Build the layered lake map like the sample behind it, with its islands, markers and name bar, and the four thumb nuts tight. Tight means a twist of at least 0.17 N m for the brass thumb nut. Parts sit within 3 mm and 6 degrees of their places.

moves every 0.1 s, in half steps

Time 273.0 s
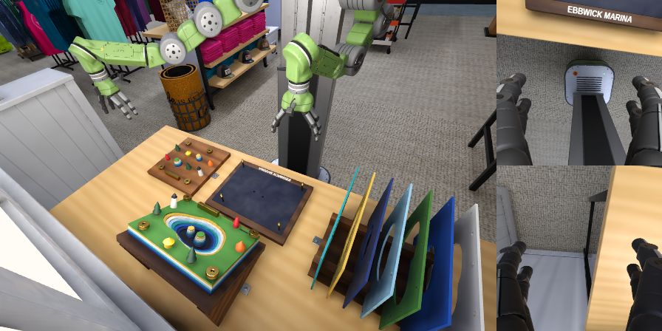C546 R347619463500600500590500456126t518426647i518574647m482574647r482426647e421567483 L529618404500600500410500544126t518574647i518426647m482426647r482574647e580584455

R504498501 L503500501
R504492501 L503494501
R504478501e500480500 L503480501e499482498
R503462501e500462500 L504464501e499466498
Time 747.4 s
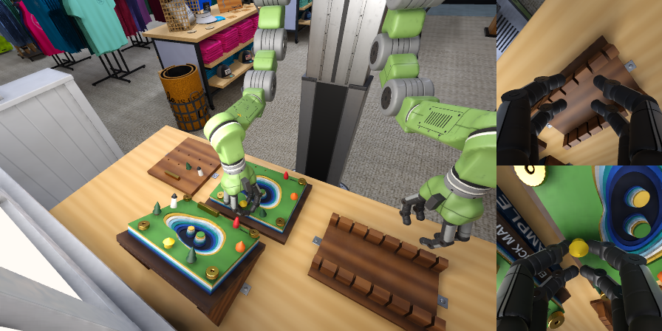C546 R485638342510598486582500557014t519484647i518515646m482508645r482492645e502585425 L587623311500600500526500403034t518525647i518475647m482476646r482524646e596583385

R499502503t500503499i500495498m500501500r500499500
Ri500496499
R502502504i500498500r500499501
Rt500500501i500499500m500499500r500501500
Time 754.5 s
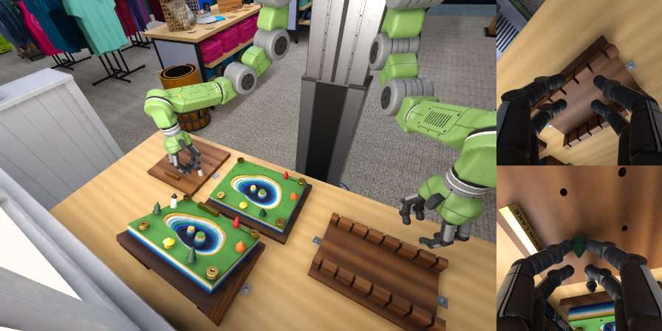C546 R430645395512598487574500568012t519486647i518514646m482513646r482486646e485588449 L587622311500600500526500403034t518525647i518475647m482476646r482524646e596583384

Rt500521489i500470483m500471484r500528485
Rt500518491i500474487m500482491r500518491
Rt500515493i500478490m500487494r500513494
R501496502t500507497i500488495m500496499r500504499
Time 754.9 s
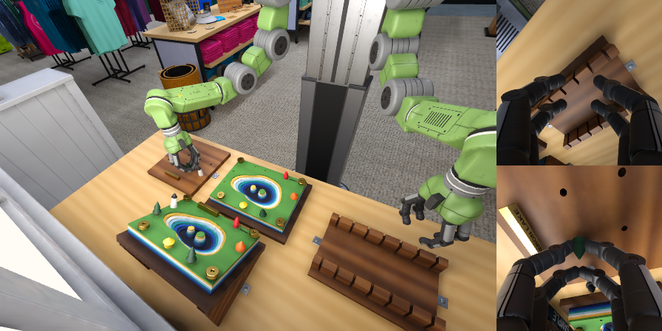C546 R430645395512598487574500568008t519488645i518513646m482505642r482494643e485588450 L587622311500600500526500403034t518525647i518475647m482476646r482524646e596583384

R501492502t500505498i500491497m500500501r500501500
R501490502i500492497r500500501
R501492502t500505498i500493498m500500501
R501494502t500505499r500499500
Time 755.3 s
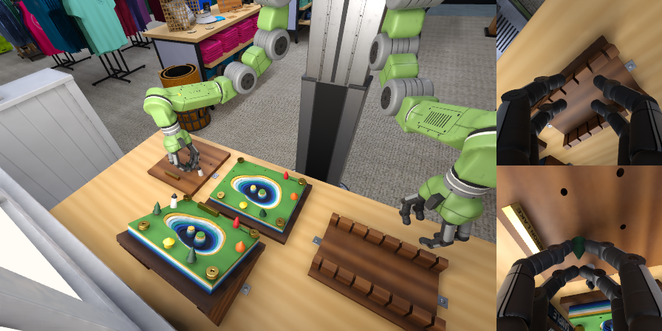C546 R430643395512598487574500568010t519487646i518513646m482506644r482492644e485588449 L587622311500600500526500403034t518525647i518475647m482476646r482524646e596583384

Rt500504499i500494498m500501500
Rt500503499i500495498m500502500r500498500
Ri500496499
hold
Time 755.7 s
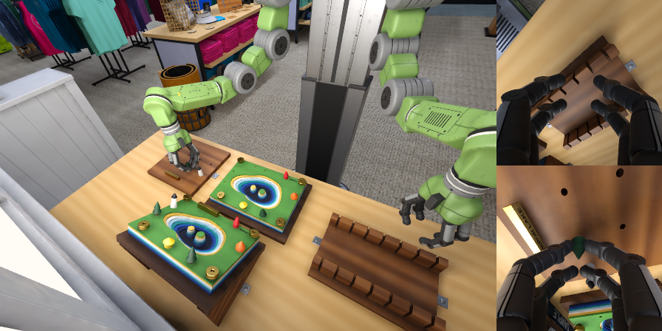C546 R430643395512598487574500568011t519487647i518513646m482508644r482491644e484588449 L587622311500600500526500403034t518525647i518475647m482476646r482524646e596583384

hold
hold
R502498499
R504498498
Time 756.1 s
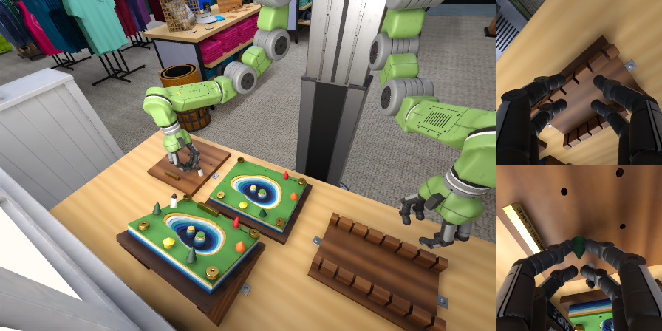C546 R430643395512598487574500568011t519487646i518514647m482508645r482490644e484588449 L587622311500600500526500403034t518525647i518475647m482476646r482524646e596583384

hold
hold
hold
R501502502
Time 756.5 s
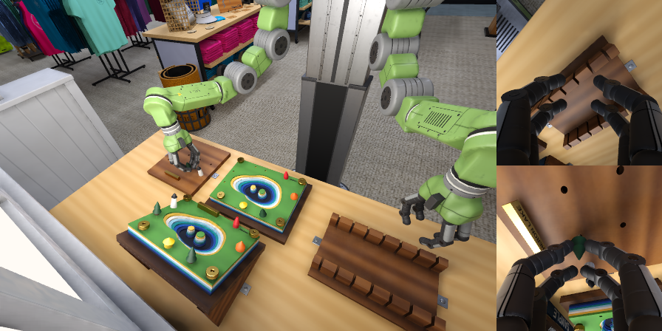C546 R431643394512598487574500568011t519487646i518514647m482508645r482490644e485588449 L587622311500600500526500403034t518525647i518475647m482476646r482524646e596583384

R501504502
R501506502
R501506502t500502499
Rt500501500i500499500
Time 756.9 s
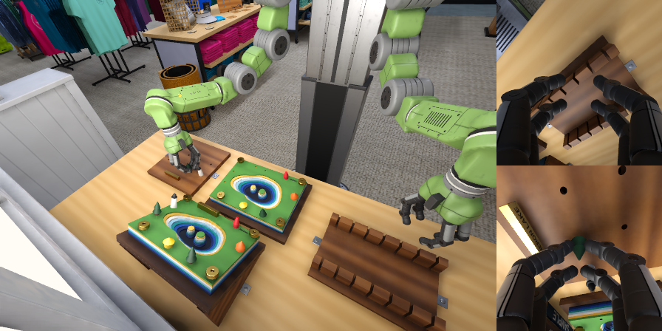C546 R431644395512598487574500568011t519487646i518514647m482508645r482490644e485588449 L587622311500600500526500403034t518525647i518475647m482476646r482524646e596583384

Rt500499500i500501500
Rt500499500i500502500m500502500r500498500
Rt500498500i500502500m500503500r500497500
Rt500497500i500503500m500504500r500496500
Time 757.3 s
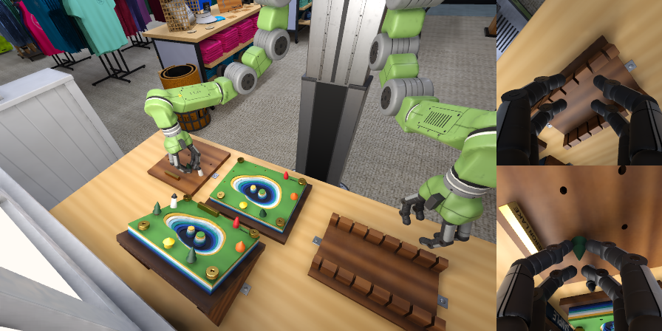C546 R431644394512598487574500568015t519485647i518516647m482510645r482488644e485588449 L587622311500600500526500403034t518525647i518475647m482476646r482524646e596583384

R501500502t500497500i500503500
Rm500504501r500497501
Rm500505501r500497501
Rt500499500m500505502r500496502
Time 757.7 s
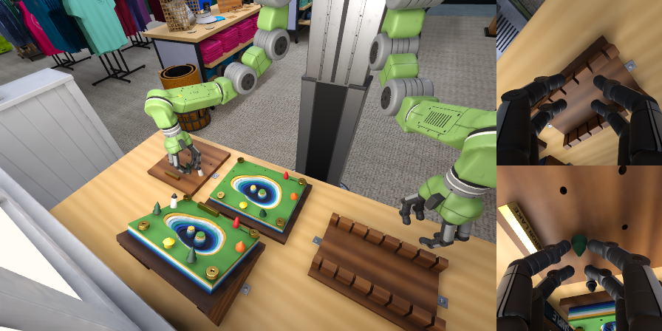C546 R431645394512598487574500568020t519482647i518518647m482515645r482485645e485588449 L587622311500600500526500403034t518525647i518475647m482476646r482524646e596583384

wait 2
Rm500501500
Rm500501500r500499500
Rt500503500i500497500m500497500r500503500
Rt500503499i500495499m500495499r500505499
Rt500514495i500480492m500480492r500520492
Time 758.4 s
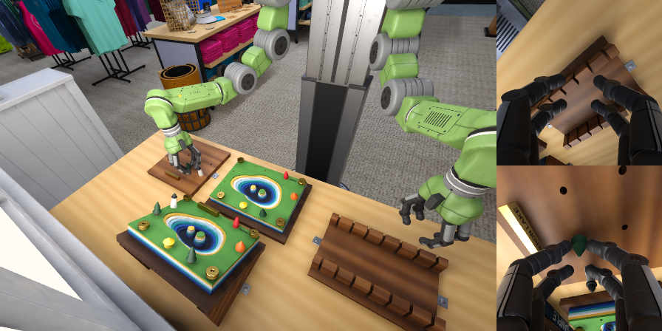C546 R431645394512598487574500568015t519484646i518515646m482514646r482486646e485588449 L587622311500600500526500403034t518525647i518475647m482476646r482524646e596583384

Rt500503500i500497500m500498500r500502500
Rt500510497i500485494m500487495r500513495
Rt500520490i500471484m500478487r500522487
Rt500522487i500467480m500474483r500526483
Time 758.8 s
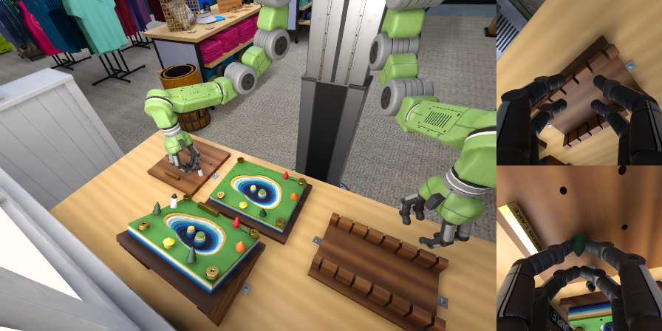C546 R431645395512598487574500568009t519488645i518513646m482505643r482495643e485588449 L587622311500600500526500403034t518525647i518475647m482476646r482524646e596583384

R501500502t500516492i500475487m500483490r500517490
Rt500512495i500479490m500488494r500512494
R501498502t500511495i500481491m500489495r500511495
Rt500510495m500489495r500511495
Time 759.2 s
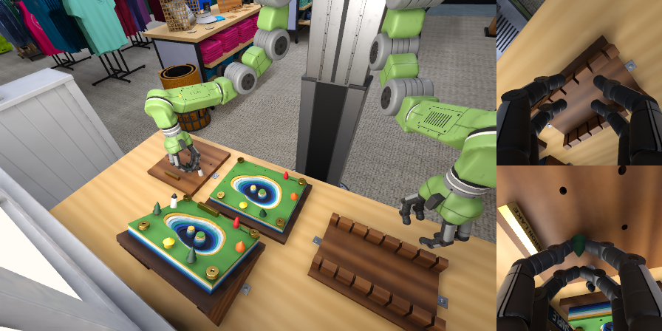C546 R431645395512598487574500568009t519488645i518513646m482506643r482495643e485588449 L587622311500600500526500403034t518525647i518475647m482476646r482524646e596583384

R501494502t500510495i500483492m500491495r500509495
R501490502t500509496i500484493m500492496r500508496
R501490502
R501492502t500511495i500483492m500490495r500510495
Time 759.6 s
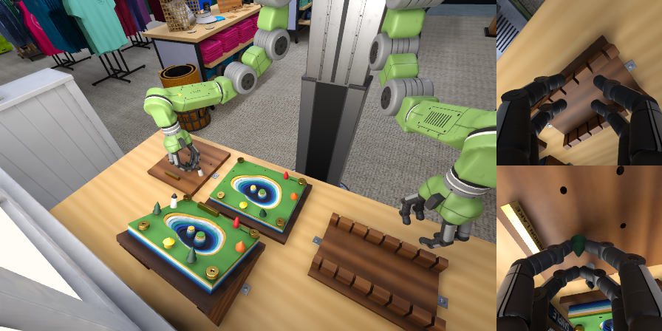C546 R431643395512598487574500568009t519487645i518512646m482506643r482494643e485588449 L587622311500600500526500403034t518525647i518475647m482476646r482524646e596583384

hold
hold
hold
R501494502i500482492m500489495r500511495
R501488502
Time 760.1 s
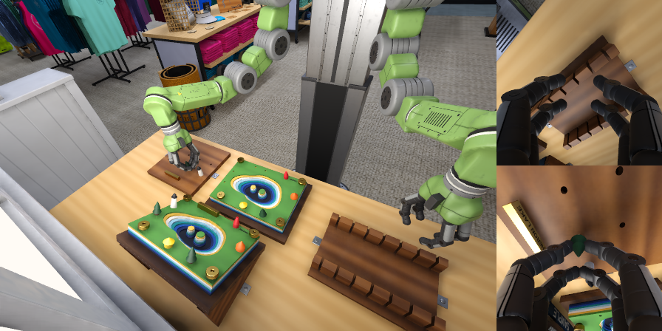C546 R431642395512598487574500568009t519487645i518512646m482506643r482494643e485588449 L587622311500600500526500403034t518525647i518475647m482476646r482524646e596583384

R501478502
R503470501
R503458501
R511452495
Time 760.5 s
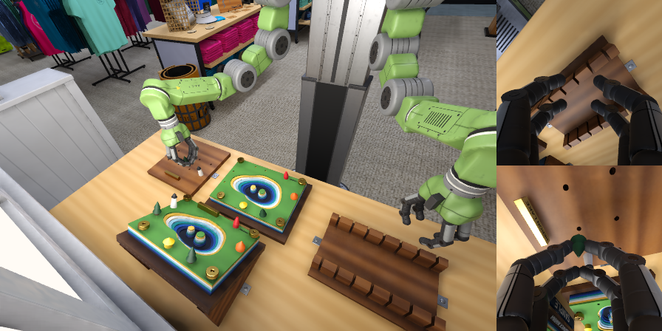C546 R431635394511598487574501568009t519487645i518512646m482506643r482494643e484586449 L587622311500600500526500403034t518525647i518475647m482476646r482524646e596583384

R540452476500496500500
R572462455502494499500i500483492m500490495r500510495
R600476434502492499500
R618490421499492498500
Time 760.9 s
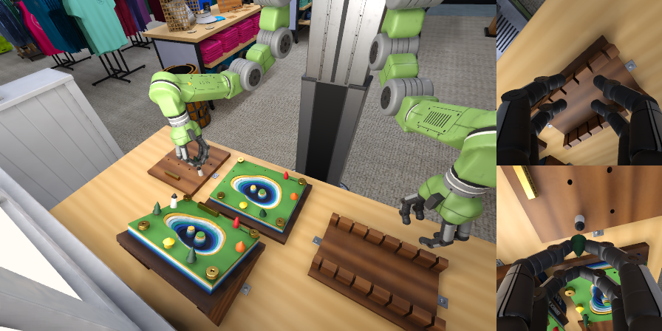C546 R447628383512599488570500571009t519487645i518512646m482506643r482494643e490584447 L587622311500600500526500403034t518525647i518475647m482476646r482524646e596583384

R622498420499492498500
R614502427499492498500
R584506447499494498500
R548512470499496498500
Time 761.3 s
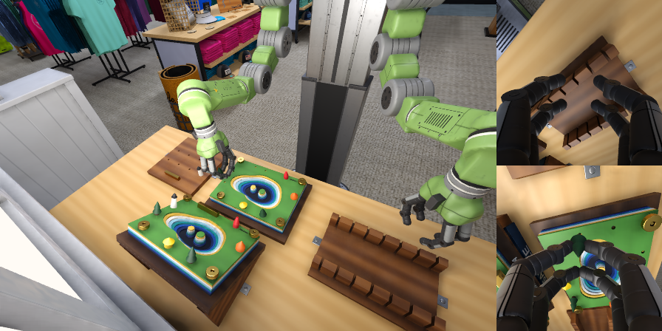C546 R468629369513599489567500574009t519487645i518512646m482506643r482494643e498586442 L587623311500600500526500403034t518525647i518475647m482476646r482524646e596583384

R519514489
R504510500
R499504503
hold
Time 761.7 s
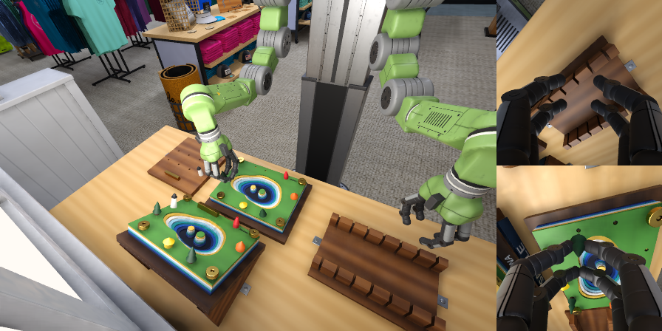C546 R470632368513598489567499575009t519487645i518512646m482506643r482494643e499587441 L587622311500600500526500403034t518525647i518475647m482476646r482524646e596583384

R501498502498500501500
hold
hold
R499502503
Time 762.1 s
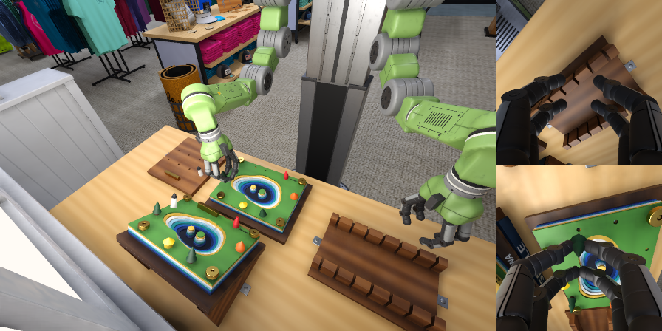C546 R470631368513598488566500575009t519487645i518512646m482506643r482494643e499588441 L587622311500600500526500403034t518525647i518475647m482476646r482524646e596583384

R499504503
R499504503
R500504504
R500506504
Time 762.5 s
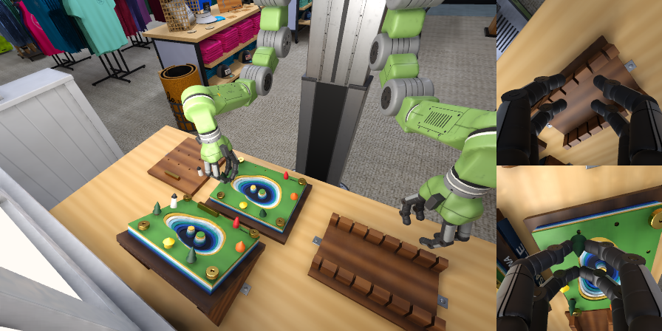C546 R470633369513598488566500575009t519487645i518512646m482506643r482494643e499588442 L587622311500600500526500403034t518525647i518475647m482476646r482524646e596583384

R500504504
hold
R499500503
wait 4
R500500504
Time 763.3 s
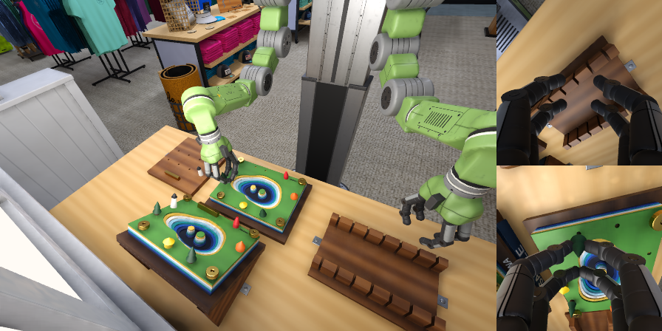C546 R469633369513598488566500575009t519487645i518512646m482506643r482494643e499588442 L587622311500600500526500403034t518525647i518475647m482476646r482524646e596583384

R500502504
R499506503
R499508503
R501506502
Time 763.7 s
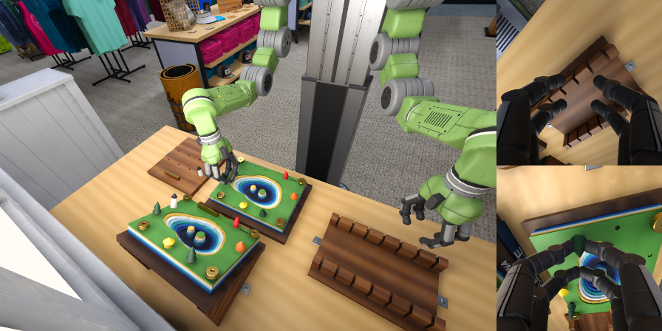C546 R469635369513598488567500575007t519489645i518512645m482505643r482495643e499589442 L587622311500600500526500403034t518525647i518475647m482476646r482524646e596583384

hold
R500500500
hold
Rt500508497i500485493m500492496r500508496
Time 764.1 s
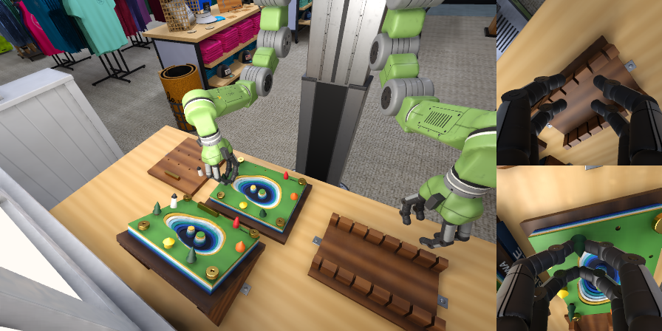C546 R470635369513598488567500575007t519489644i518512645m482505643r482495643e499589442 L587622311500600500526500403034t518525647i518475647m482476646r482524646e596583384

hold
hold
hold
R500500504m500493497r500507497
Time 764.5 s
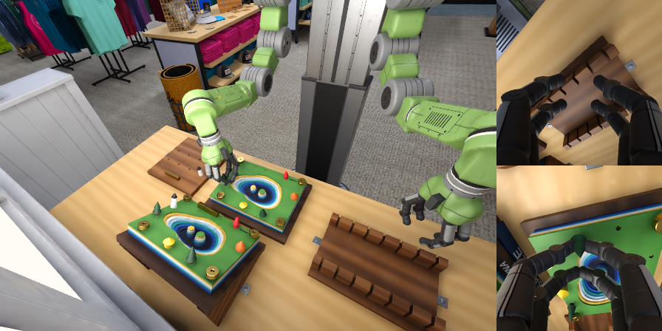C546 R469635369513598488567500575007t519489645i518512645m482505642r482495643e499589442 L587622311500600500526500403034t518525647i518475647m482476646r482524646e596583384

R499502503t500506498i500487495m500495498r500505498
R501504502t500505497i500489495m500496498r500504498
R501504502t500504498i500490496m500497499r500503499
R501504502t500504498i500491496m500498499r500502499
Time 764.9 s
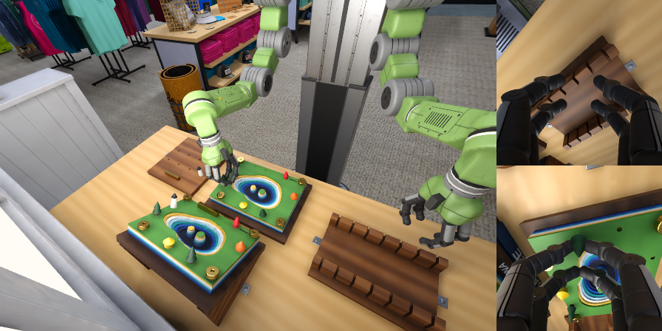C546 R469636369513598488566500575009t519487645i518512645m482506643r482494643e499589442 L587623311500600500526500403034t518525647i518475647m482476646r482524646e596583384

Rt500507497i500489496m500495498r500505498
Rt500511495i500485493m500490495r500510495
R499500503t500512494i500483492m500489494r500511494
Rt500513495i500481492m500488494r500513494
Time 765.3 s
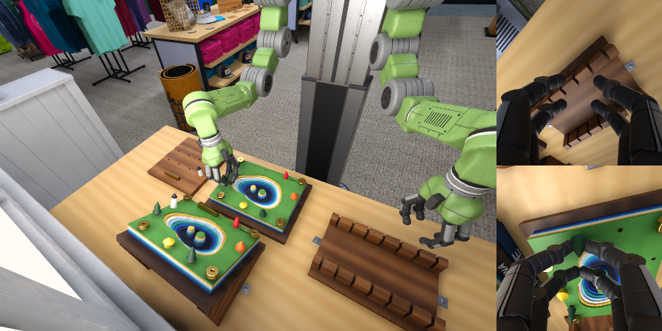C546 R469637369513598488566500575009t519488645i518512645m482505643r482494643e499590442 L587622311500600500526500403034t518525647i518475647m482476646r482524646e596583384

Rt500513495i500481491m500487494
Rt500512495i500479490m500487494r500513494
Rt500508497i500484493m500490496r500509496
Rt500503499i500494498m500496498r500504498
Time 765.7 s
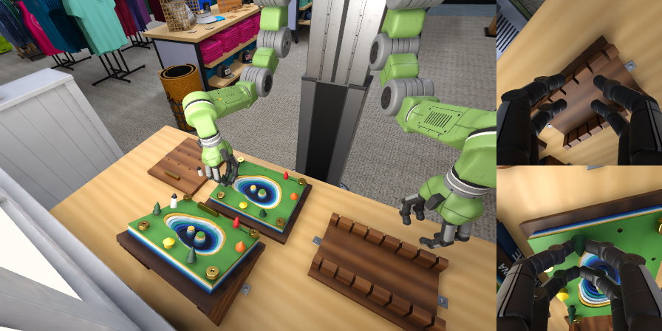C546 R469637369513598488567500575008t519488645i518513646m482506643r482495643e499590442 L587622311500600500526500403034t518525647i518475647m482476646r482524646e596583384

Rt500500499i500500499m500500499r500500499
Rt500500499i500501500m500501499r500500499
Rt500500499i500501500m500501499r500499499
Rt500499500i500501500m500501500r500498500
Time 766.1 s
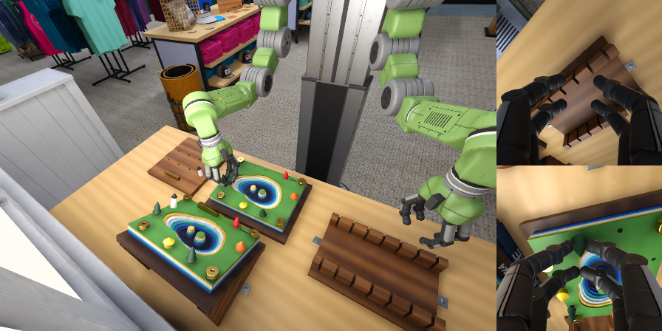C546 R469637369513598488566500575013t519487645i518515646m482508643r482493643e499590442 L587622311500600500526500403034t518525647i518475647m482476646r482524646e596583384

Rt500495500i500504500m500506501r500493501
Rt500492501i500506500m500509502r500490502
Ri500505500m500510503r500490503
Rt500497501m500508502r500492502
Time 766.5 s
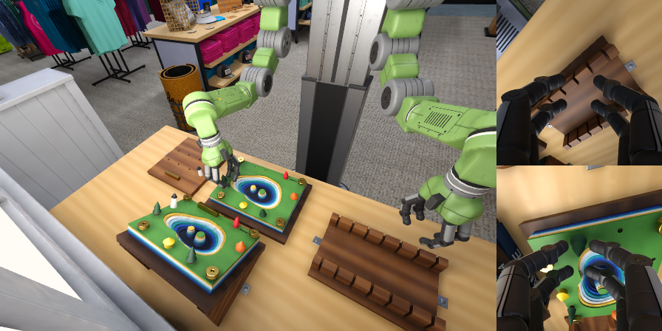C546 R469637369513598488566500575025t519479646i518520646m482516645r482483645e499590442 L587622311500600500526500403034t518525647i518475647m482476646r482524646e596583384

Rm500505502
Rm500503501r500497501
Rm500502501
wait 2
R501492502
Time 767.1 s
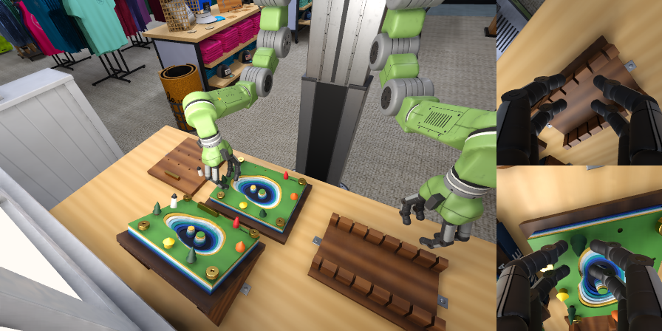C546 R469637369513598488567500575026t519479646i518521646m482520647r482479647e499590442 L587622311500600500526500403034t518525647i518475647m482476646r482524646e596583384

R501486502t500499500m500501500r500499500
R498480505
R490476511
R457480532500504500500
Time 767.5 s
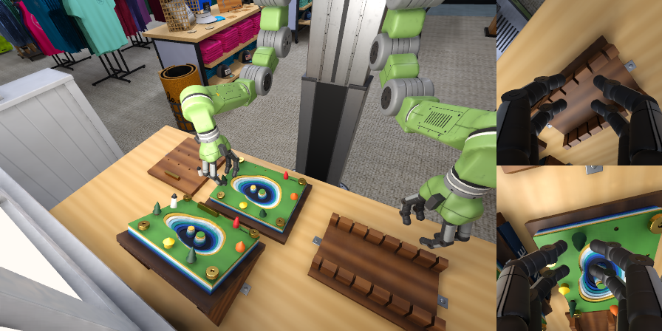C546 R467632370513598488567500575027t519478646i518521646m482521647r482478647e498588442 L587622311500600500526500403034t518525647i518475647m482476646r482524646e596583384

R426490555502508499500
R404500569502512499500
R398508572500512500500
R420518557501508502500
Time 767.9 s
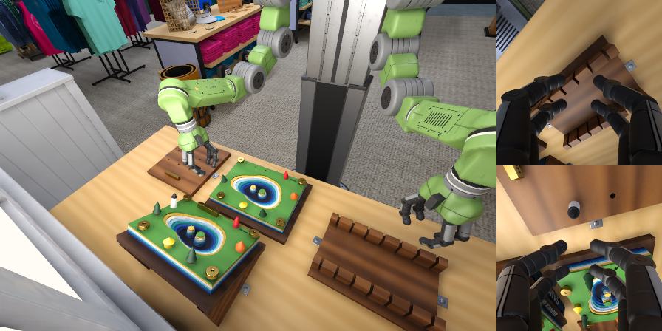C546 R447633384513598487573500569027t519478646i518521646m482521647r482478647e492587446 L587622311500600500526500403034t518525647i518475647m482476646r482524646e596583384

R451528537501506502500
R479528518
R496520506
R503510501
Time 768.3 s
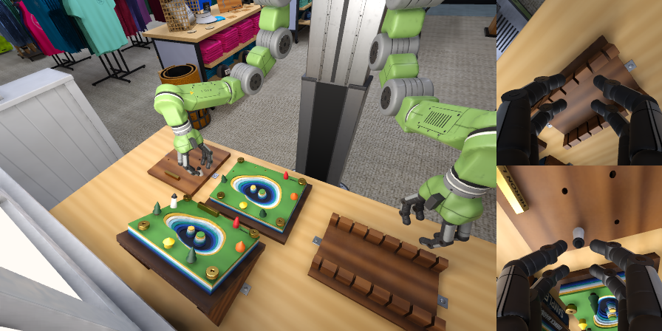C546 R443638387512598487574500568027t519478646i518521646m482521647r482478647e490589448 L587622311500600500526500403034t518525647i518475647m482476646r482524646e596583384

hold
hold
hold
R501502502
R501508502
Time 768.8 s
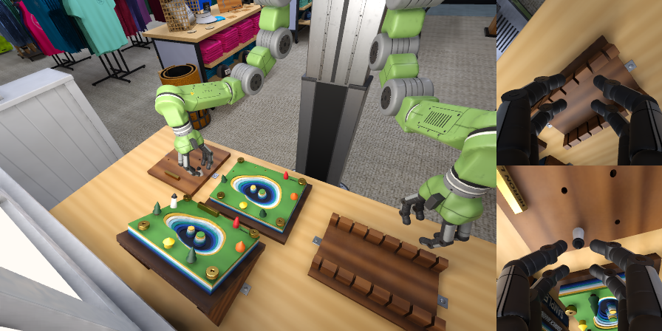C546 R443639387512599487574500568027t519478646i518521646m482521647r482478647e491589448 L587622311500600500526500403034t518525647i518475647m482476646r482524646e596583384

R500516500
R500522500
R503524501
R503522503t500502500i500498500m500497500r500503500
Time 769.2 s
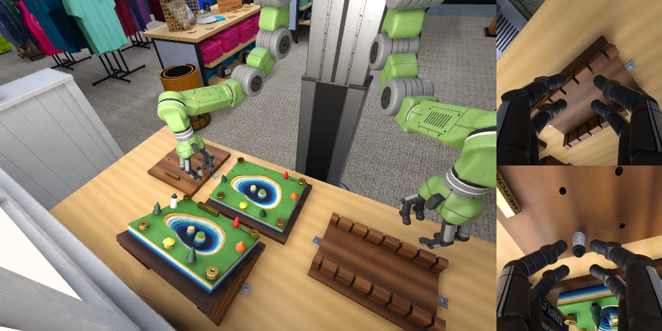C546 R443644387512599488574500568027t519478646i518521646m482521647r482478647e491591448 L587622311500600500526500403034t518525647i518475647m482476646r482524646e596583384

R501514502t500504500i500496500m500495500r500505500
R501506502m500495500r500505500
R501502502t500504500i500496500m500495500r500505500
Rt500504500i500496500r500504500
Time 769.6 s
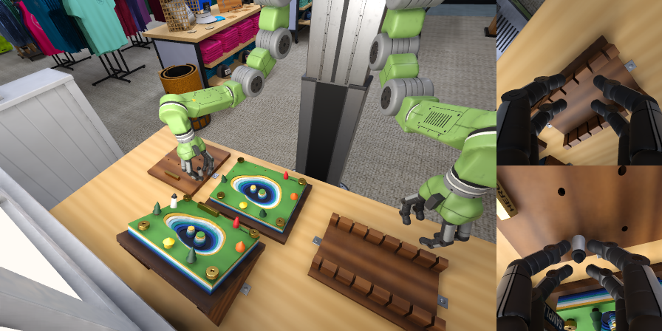C546 R443646387512599487574500568019t519482646i518517646m482516647r482483647e491591449 L587622311500600500526500403034t518525647i518475647m482476646r482524646e596583384

Rt500502499i500496499m500495498r500505498
Rt500512495i500481492m500480491r500519491
Rt500501500i500498499m500497499r500503499
Rt500510497i500487495m500488496r500512496
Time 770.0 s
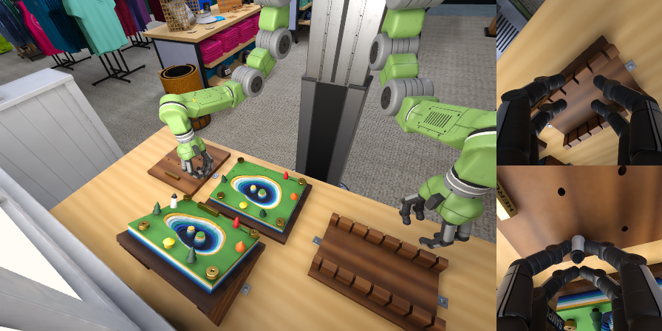C546 R443646387512599487574500568012t519485646i518513645m482507644r482492644e491592449 L587622311500600500526500403034t518525647i518475647m482476646r482524646e596583384

R501498502t500519491i500475487m500480489r500520489
R501496502t500522489i500471484m500475485r500525485
R501492502t500517492i500476488m500482490r500519490
R501490502t500515494i500479491m500485493r500515493
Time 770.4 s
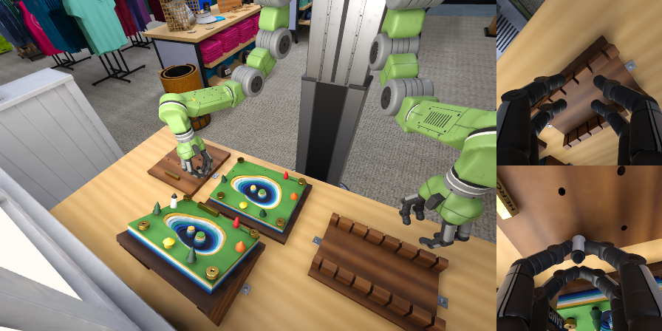C546 R443645387512599487574500568009t519487645i518512645m482505643r482495643e491591449 L587622311500600500526500403034t518525647i518475647m482476646r482524646e596583384

R501492502t500513495i500482493m500488495r500512495
R501494502t500511496i500484494m500490496r500510496
Rt500508497i500487495m500493497r500507497
Rt500506498i500491497m500497499r500503499
